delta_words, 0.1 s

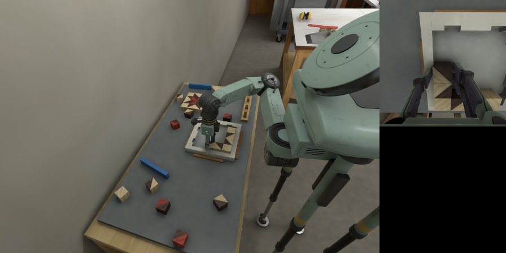R 48 730 663, 0 100 0, 32 0 95, 46. Base. Camera 1647, -4 68 73, 100 7 0

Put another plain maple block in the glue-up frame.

R up 12 near 1 tipaway 0 open 10 B500500500
